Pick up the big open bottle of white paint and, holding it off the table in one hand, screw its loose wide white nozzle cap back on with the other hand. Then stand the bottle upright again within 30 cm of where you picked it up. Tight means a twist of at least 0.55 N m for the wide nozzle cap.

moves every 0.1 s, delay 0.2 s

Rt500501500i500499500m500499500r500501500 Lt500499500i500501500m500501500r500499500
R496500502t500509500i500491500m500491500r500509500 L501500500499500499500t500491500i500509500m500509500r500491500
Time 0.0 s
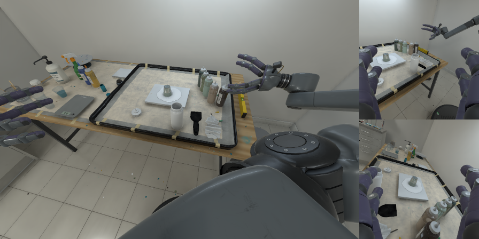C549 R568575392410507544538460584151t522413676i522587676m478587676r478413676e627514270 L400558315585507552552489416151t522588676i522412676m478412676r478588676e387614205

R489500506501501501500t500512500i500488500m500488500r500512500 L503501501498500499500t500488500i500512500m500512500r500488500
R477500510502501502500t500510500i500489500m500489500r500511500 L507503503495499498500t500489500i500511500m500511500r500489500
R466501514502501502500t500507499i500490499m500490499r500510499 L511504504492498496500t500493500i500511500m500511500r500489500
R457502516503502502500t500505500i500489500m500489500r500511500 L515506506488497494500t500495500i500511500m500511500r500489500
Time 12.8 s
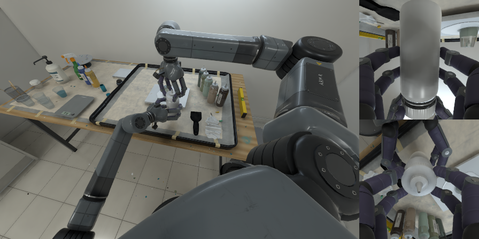C549 R491599384500600501441500581050t523466675i522534675m478532675r478468675e592538344 L491621384556534575420500560064t522542675i522459675m478461675r478540675e419627238

R499502498500517501500i501468489m501472491r501529490
R499501498500516501500i501468489m502472491r502529490
R500501499499516501500i502468489m502472491r502529490
R499502499499516501500i502468489m502472491r502529490
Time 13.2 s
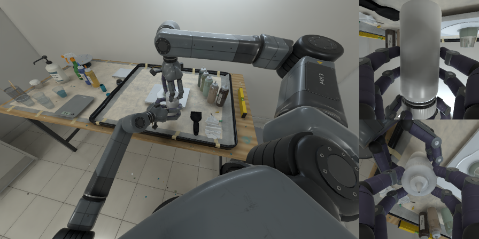C549 R491599384500600501464500593050t523466675i522534675m478532675r478468675e592538344 L491620384557534575420500560064t522542675i522459675m478461675r478541675e419627238

R499502499500516500500i502468489m502472491r502529490
R499501498500516500500i502468489m502472491r502529490
R499501498500516501500i502468489m502472491r502529490
R499501499500516501500i502468489m502472491r502529490
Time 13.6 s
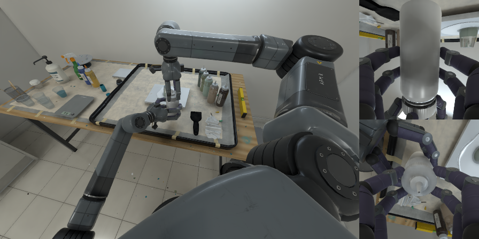C549 R491599384501600500488500599050t523466675i522534675m478532675r478468675e592538344 L491620384556534575420500560064t522542675i522459675m478461675r478541675e419627238

R499502499499516501500i502468489m502472491r502529490e501497499
R499502499499516500500i502468489m502472492r502529491
R499501499500520500500i502468489m502472492r502529491
R499501499500532501500i502468489m502472491r502529490
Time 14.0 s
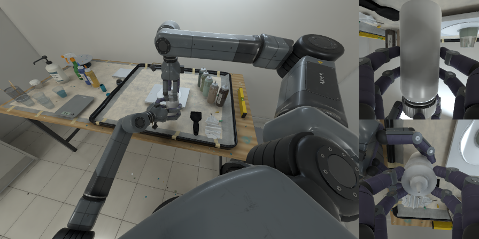C549 R491599384500600500514500599050t523466675i522534675m478532675r478468675e592538344 L491621384556534575420500560064t522542675i522459675m478461675r478541675e419627238

R499501499500543501500i502468489m502472491r502529490
R499501499500548501500i502468489m502473491r502529490e501497499
R499502499500549501500i502468489m502473492r502529491
R499501499500549501500i502468489m502472492r502529491
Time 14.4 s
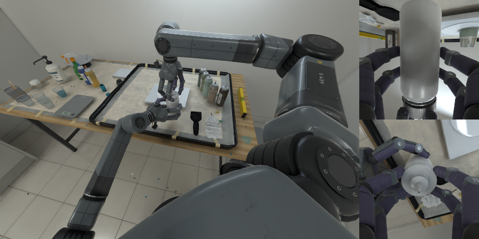C549 R491599384500600500562500578050t523466675i522534675m478532675r478468675e592538344 L491620384556535575420500560064t522542675i522459675m478461675r478541675e419627238

R500501500500548500500i502468489m502473492r502529491
R500502500500535500500i502468489m502473492r502529491
R500502500500516501500i502468489m502472492r502529491
Ri502468489m502472492r502529491
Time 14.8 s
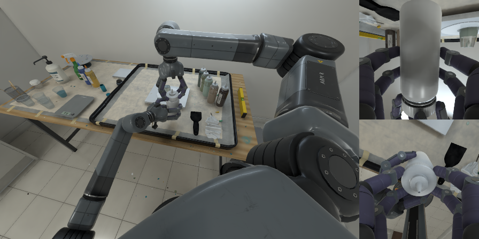C549 R491599384501600500598500518050t523466675i522534675m478532675r478468675e592537344 L492620384556535575420500560064t522542675i522459675m478461675r478541675e419627239

Ri502468489m502472492r502529491
Rt499520494i502470490m502474492r502527491
R499501500501499500500t499510498i501485496m501487497r501513497
R499501500501498500500t500499500i500500501m500500501r500500501
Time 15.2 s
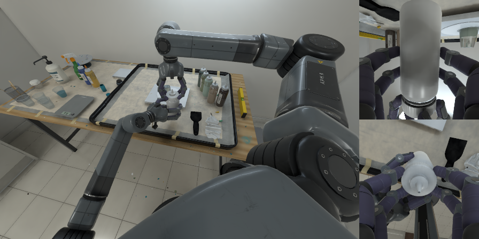C549 R491600384500600499599500510050t523466675i522534675m478532675r478468676e592538344 L492621384556535575420500560064t522542675i522459675m478461675r478541675e419627239

R500501499500496500500t500498500i500501500m500501500r500499500
R500501499500496501500t500498500i500502500m500502500r500498500
R500501500500492501500t500497500i500503500m500503500r500497500
R500501500500484500500t500495500i500505500m500508500r500492500e499497500
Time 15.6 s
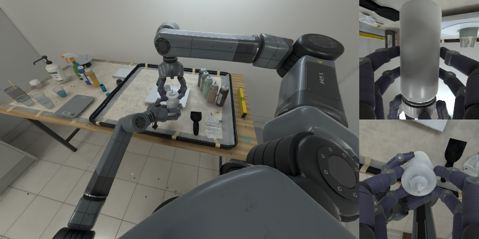C549 R491600384500600500599500513054t523463675i522537676m478533676r478466676e592537344 L492621384556535575420500560064t522542675i522459675m478461675r478541675e420627239

R500500500501473500500i500505500m500509500r500492500
R499499499501462500500t500498500i500502500
R500499499500456500500m500502500r500498500
R500499499500454500500
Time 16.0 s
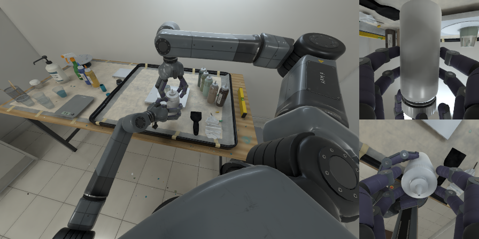C549 R491600384500600500590500543064t523458675i522541676m478541676r478459676e592537344 L492620384556534575420500560064t522542675i522459675m478461675r478540675e420627238

R500499500500454500500m500499500r500501500e500500500
R500500499500454500500
R500500499500453500500
R500499499500453500500e500500500
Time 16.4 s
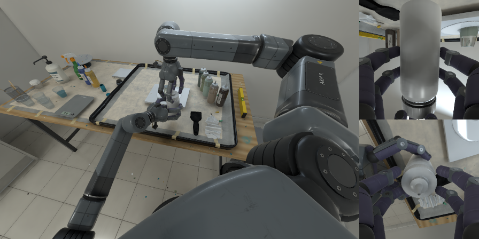C549 R491600384500600500541500591064t523458675i522541676m478542676r478458676e592538344 L492620384556534575420500560064t522542675i522459675m478461675r478540675e419627238

R500500500500454500500
R500499500500454500500
R500500499500454500500e499498500
R500499500500454500500r500501500
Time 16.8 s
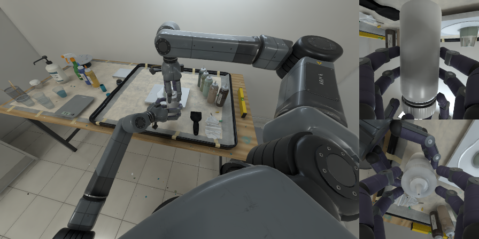C549 R491600384500600500470500596064t523458675i522541676m478542676r478458676e592538344 L492620384556534575420500560064t522542675i522459675m478461675r478540675e419627238

R500499499500454500500t499504500i500495500m500495500r500505500
R500500499500454500500
R500500499500466500500t500504500i500495500m500495500r500505500
R500499500500486500500t500504500i500495500m500495500r500505500
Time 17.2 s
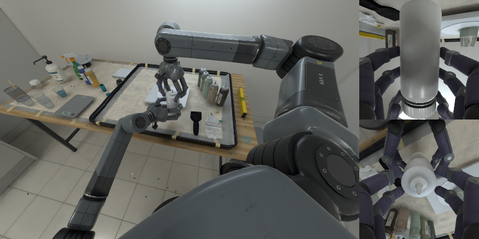C549 R491600384500600500415500553059t522461676i522539676m478540676r478461676e592538344 L492620384556534575420500560064t522542675i522459675m478461675r478540675e419627238

Rt500504500i500495500m500495500r500505500
R500500499500500500500t500504500i500501500m500495500r500500499
Ri500494499m500494499r500507498
Rt500511497i500481495m500482495r500519495
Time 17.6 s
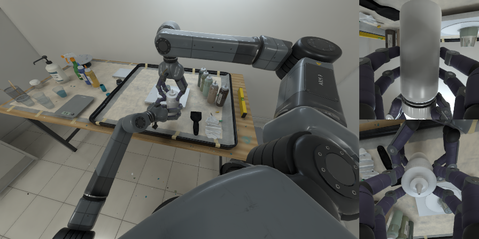C549 R491600384500600500406500534052t522464676i522535676m478535676r478464676e592539344 L492620384556534575420500560064t522542675i522459675m478461675r478540675e419627238

Rt500519494i500470491m500471491r500530491
R500500500500513500500t500521494i500469490m500470490r500532490
R500500500500534500500t500520494r500531490e499496500
R500499499500546500500i500471490
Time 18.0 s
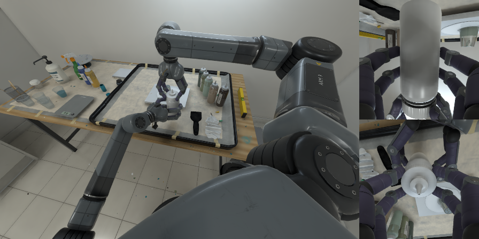C549 R491600384500600500407500536047t522466675i522533675m478533675r478466675e592539344 L492620384556534575420500560064t522542675i522459675m478461675r478540675e419627238

R500499499500549500500
R500500499500549500500
R500500500500549500500e499497500
R500499500500549500500
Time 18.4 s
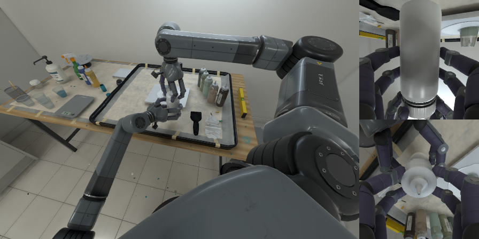C549 R491600384500600500451500587047t523467675i522533675m478533675r478466675e592539344 L492620384557534575420500560064t522542675i522459675m478461675r478540675e419627238

R499499499500549500500
R500500499500548500500
R500500499500544500500e499497500
R500500499499538500500
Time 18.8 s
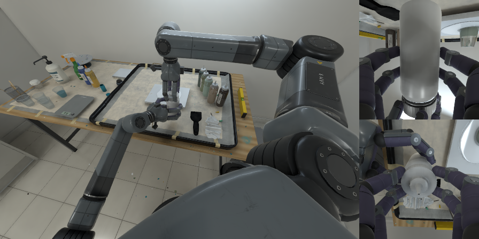C549 R491600384500600500523500597047t523467675i522533675m478533675r478466675e592538344 L492620384557534575420500560064t522542675i522459675m478461675r478540675e419627238

R500499499499531500500
R500499499500524500500
R500500499500518500500
R500500499500513500500
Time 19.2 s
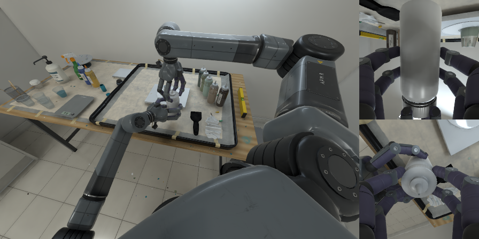C549 R491600384500600500569500572047t522467675i522533675m478533675r478466675e592538344 L492620384557534574421500561064t522543676i522460675m478461675r478541676e419627239

R500499500500508500500
Li500527493m500527493
R500499500
hold
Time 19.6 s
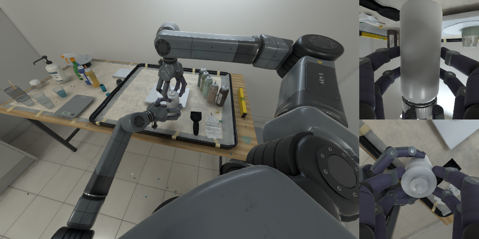C549 R491600384500600500578499562047t522467675i522533675m478533675r478466675e592538344 L492620384558535574421500562064t522543676i522460674m478462675r478541676e419626239

R500499500499504501500
R500500500499509501500
R500500500500513500500
R500499500500514500500
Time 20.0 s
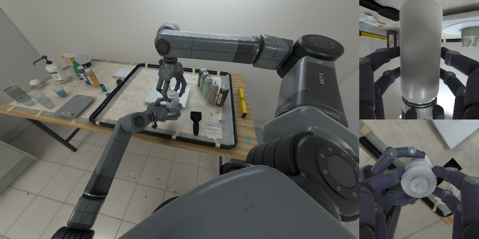C549 R491600384500600500580500560047t522467675i522533675m478533675r478466675e592538344 L492620384558535574421500562064t522543676i522460674m478463675r478540676e419626239

R501499500500512500500 L499499499501497500500
R501499500500508500500 Lt500478494i500526495m500524494
hold
hold
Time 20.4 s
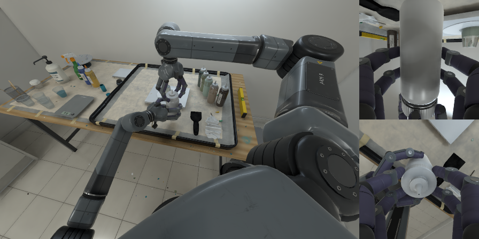C549 R491600384500600500587501549047t522466675i522533675m478533675r478466675e592538344 L492620384558535574422500562063t522543676i522461674m478464674r478539676e419626239

R501500501500505499500t500518495i500474492m500474492r500527492
R501500501500506499500t500508498i500488497m500488497r500513497
Rt500499500i500501500m500501500r500500501
Rt500499500i500502500m500502500r500499500
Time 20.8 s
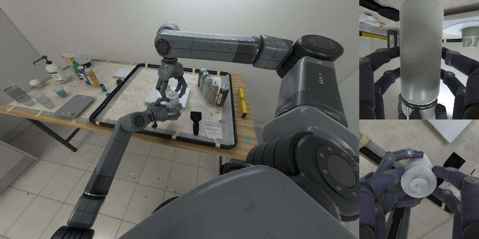C549 R491600384500600500588500547047t522466675i522533675m478533675r478466676e592538344 L492620384558535573422500562063t522543676i522461674m478464674r478539676e419626239

R501499500t500498500i500503500m500503500r500498500
R500499500501502500500t500498499i500503500m500504500r500497499
R500496500502499501500t500492500i500510500m500510500r500491499e502496498
R500491499503495501500t500482500i500518500m500517500r500482499 L500498498t500479495i500529494m500526493r500473492
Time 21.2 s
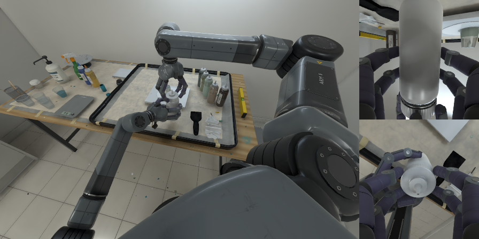C549 R491600384500600500589500545054t522462676i522535675m478536676r478462676e592538344 L492620384557535574421500561063t522542675i522460675m478463675r478538675e419626239

R501483497505492502500t500485500m500515500r500480499
R502478495507489503500t500492500i500510500m500510500r500489500
R504475492508487503500r500499500 L503499497
R506474488509486503500 L506499494
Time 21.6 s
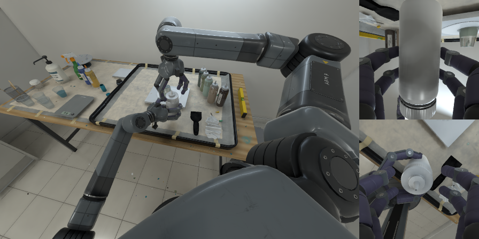C549 R491595384497600506585499553087t522446675i522552676m478552676r478444675e594537342 L492620384556534575420500560064t522542675i522459675m478463675r478538675e420627238

R508477483510486502500 L510501490
R510482479510487501500 L513503487
R510489478509488501500 L513509487
R509495480508490501500 L510515489
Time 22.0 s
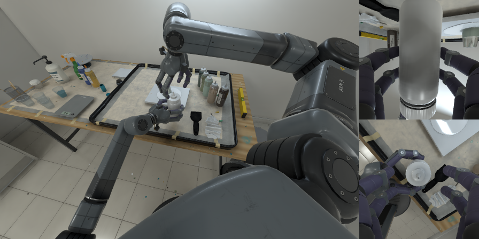C549 R494585378491598519572493569090t522445676i522554676m478554676r478445675e602538337 L495621381556534575420500560064t522542675i522459675m478463675r478538675e420628237

R507499486505493500500 L506519493
R504501492503496500500 L502517497
R501501496 L500514499
L500510500
